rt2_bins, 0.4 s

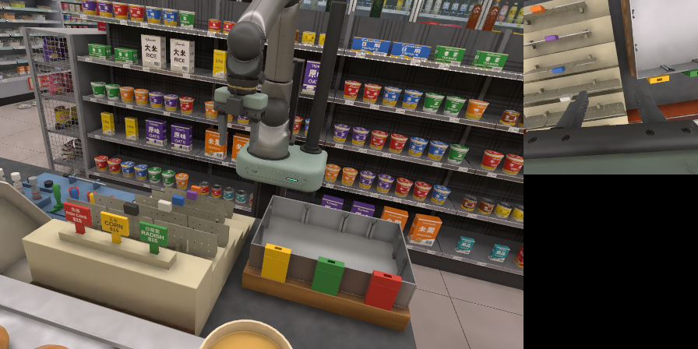R 464 2 284, 0 0 -100, 8 100 0, 65. Base. Camera 1139 206 548, -88 -18 -43, -25 96 11

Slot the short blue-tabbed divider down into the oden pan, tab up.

0 126 104 106 128 128 73 163 128 128 128
